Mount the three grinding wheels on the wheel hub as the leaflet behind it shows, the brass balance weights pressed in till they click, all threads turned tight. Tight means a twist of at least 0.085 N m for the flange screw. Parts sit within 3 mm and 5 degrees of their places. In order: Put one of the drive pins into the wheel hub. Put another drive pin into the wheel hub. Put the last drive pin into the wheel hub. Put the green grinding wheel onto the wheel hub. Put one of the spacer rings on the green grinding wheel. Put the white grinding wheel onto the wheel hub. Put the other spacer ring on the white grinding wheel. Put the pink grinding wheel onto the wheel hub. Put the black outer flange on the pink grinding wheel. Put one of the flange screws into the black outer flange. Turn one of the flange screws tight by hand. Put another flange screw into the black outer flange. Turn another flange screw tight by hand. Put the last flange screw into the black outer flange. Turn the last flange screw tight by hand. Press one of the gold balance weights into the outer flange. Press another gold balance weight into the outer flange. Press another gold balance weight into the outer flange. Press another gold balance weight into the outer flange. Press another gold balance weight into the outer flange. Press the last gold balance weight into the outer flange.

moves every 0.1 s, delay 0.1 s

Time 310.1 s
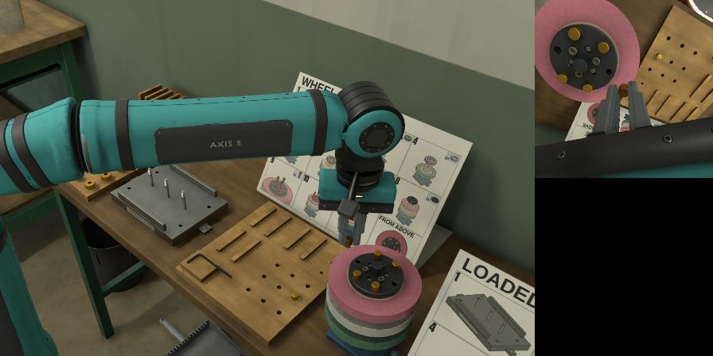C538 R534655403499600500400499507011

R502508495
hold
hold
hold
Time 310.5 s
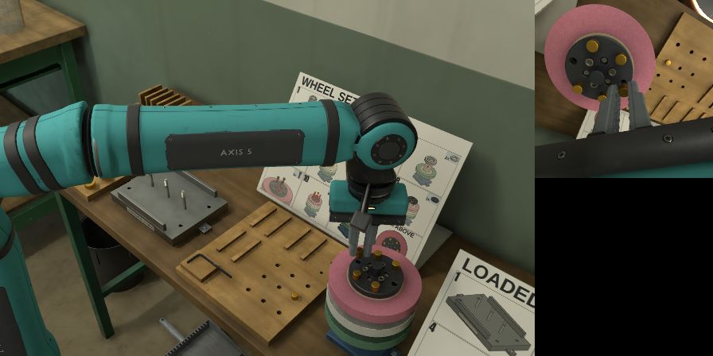C538 R538657399500600500400500507011

hold
R500501500
R500503500
R500506500
R499507500500500501500
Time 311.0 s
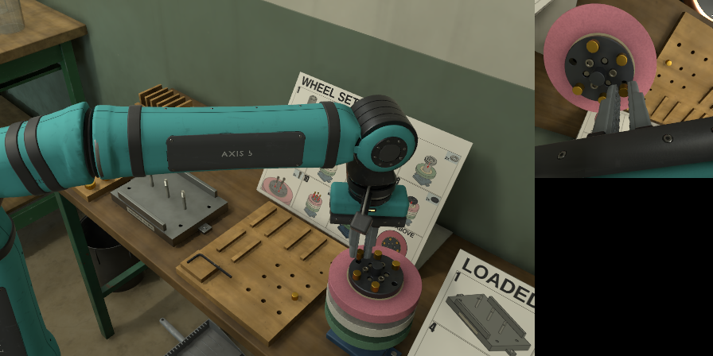C538 R539658399500600500400500507011

R499508500
R499509500
R499510500
R499510500
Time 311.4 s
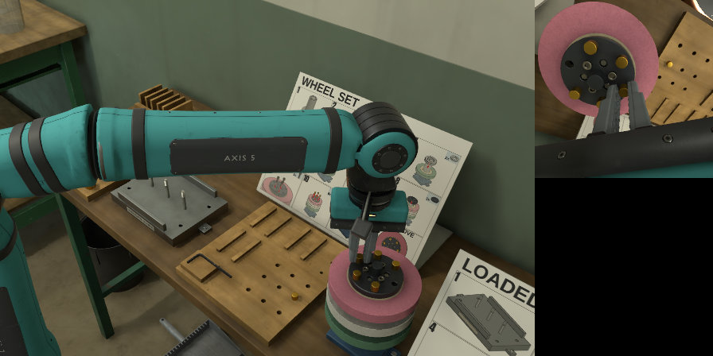C538 R539661399499600500400499507011

R499509500
hold
R499505500
R499502500
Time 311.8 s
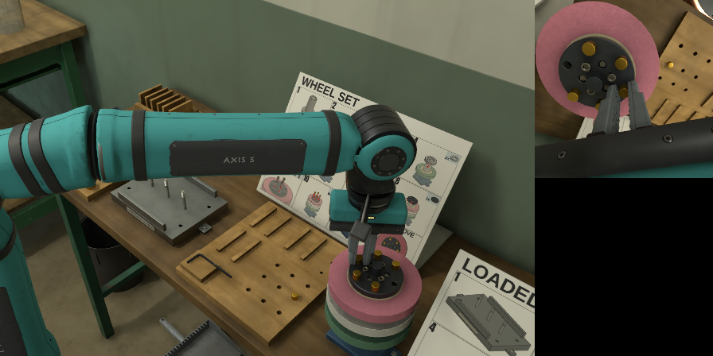C538 R539662399499600500400499507012

R499500500
R499498500
R499497500
hold
R499496500
hold
hold
R498498500
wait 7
R499499500500500500510
R499499500500500500507
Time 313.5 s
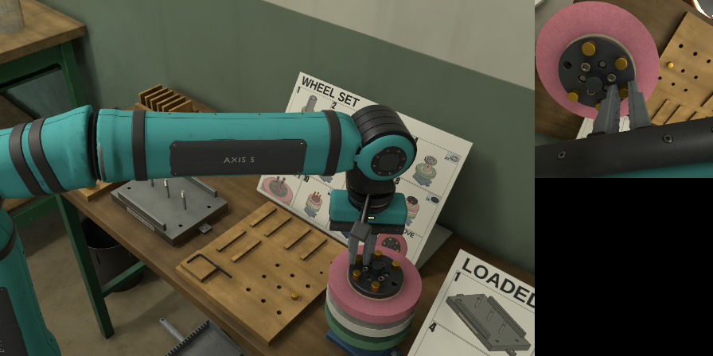C538 R539662399499600499400499507012

R499499499
hold
R499498499
R499497500
R499494500
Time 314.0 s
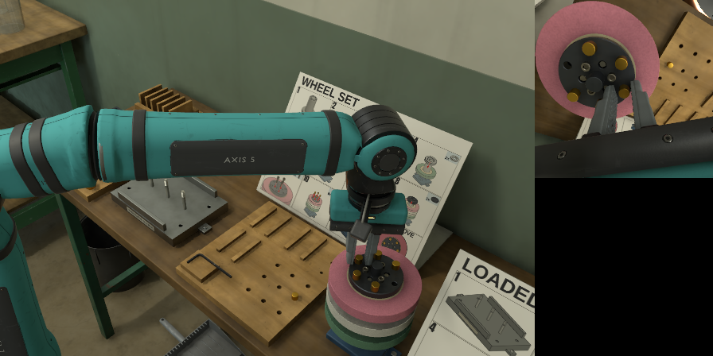C538 R539662399499600499400499507019

R499488500
R496482501
R488479505500499500500
R477482510500498499505
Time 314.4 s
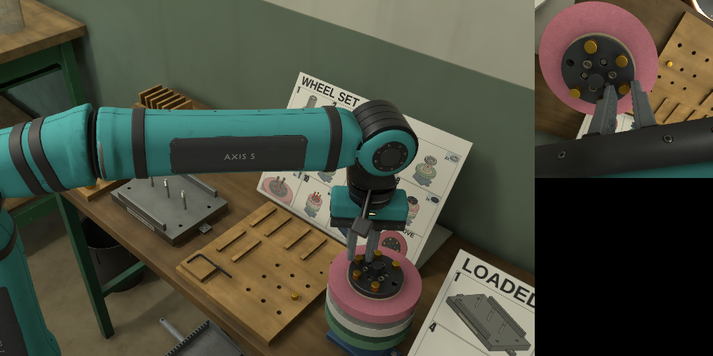C538 R539660399499600499400499507019

R461495517500496499500
R450511522501495499500
R448531524501493500500
R454547522501493500500
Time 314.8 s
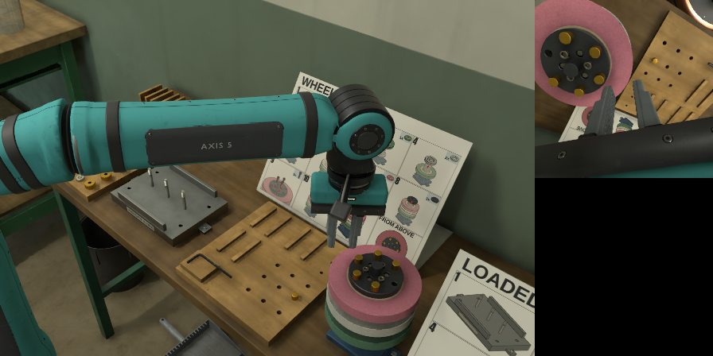C538 R529657404500600499400500503024

R464560517500492500500
R474568512500493500500
R482570507500493500500
R489567504501495500500
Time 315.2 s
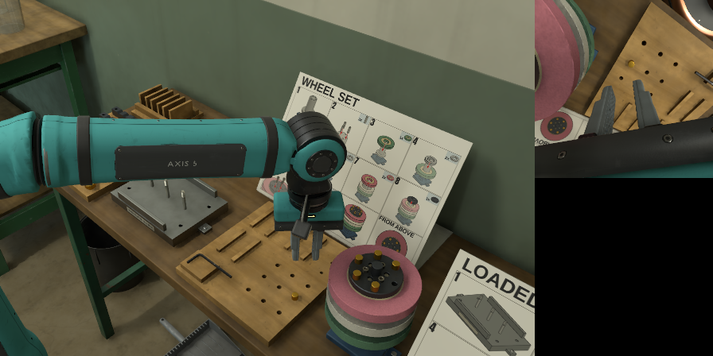C538 R517674410500600499400500495024

R494554502501496499500
R497539501
R498521500
hold
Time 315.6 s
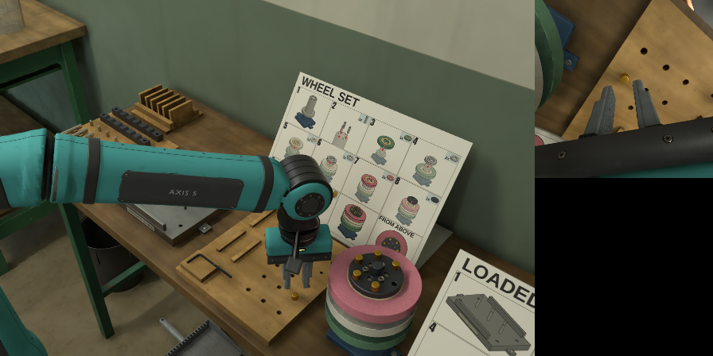C538 R514693411500600500400500490024

hold
hold
R499500500
R499504499
R499508499
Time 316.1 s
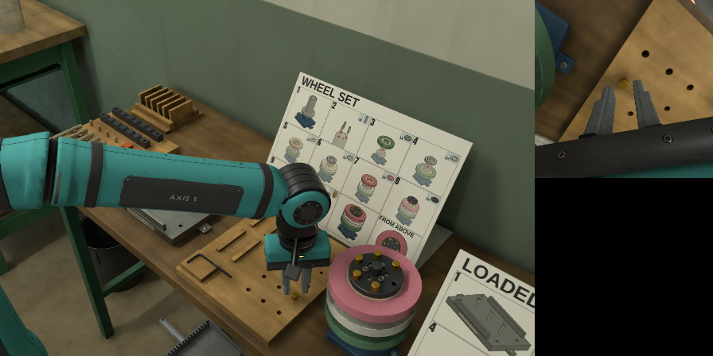C538 R514696411501600500401501490024

R499511499
R499512499
R499508500
hold
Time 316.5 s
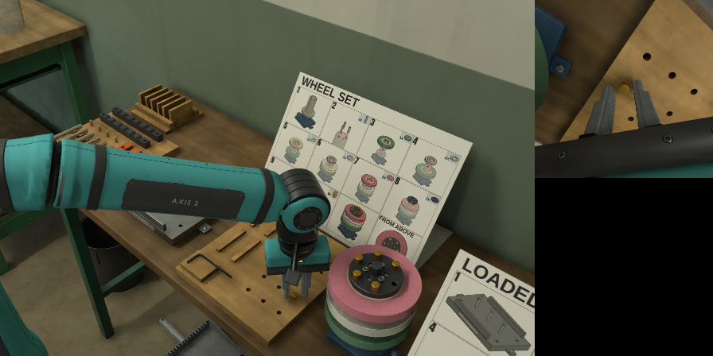C538 R514699411500600500401500490024

hold
hold
R499499499500500500476
hold
